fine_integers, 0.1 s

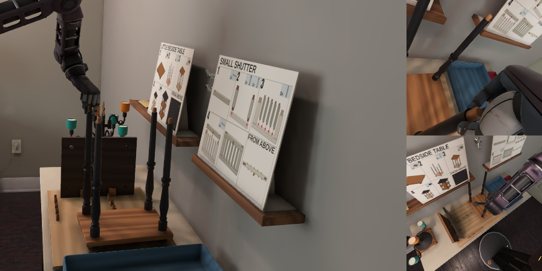R 448 -6 417, 0 0 -100, 65 -76 0, 7, tips 13 25 104, 13 53 106, 6 38 52, -8 35 47, -18 35 43. Base. Camera 271 -1473 707, 36 91 -23, 93 -35 9
44775,-553,41733,-29479,-10837,-61,735,1280,2531,10446,1272,5272,10576,569,3780,5249,-814,3541,4707,-1826,3493,4270,0,0,0

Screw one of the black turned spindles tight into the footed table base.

44791,-581,41743,-27961,-14279,-45,1170,1283,2139,10445,1279,5686,10578,568,3782,5240,-765,3497,4752,-1797,3492,4266,1,6,0
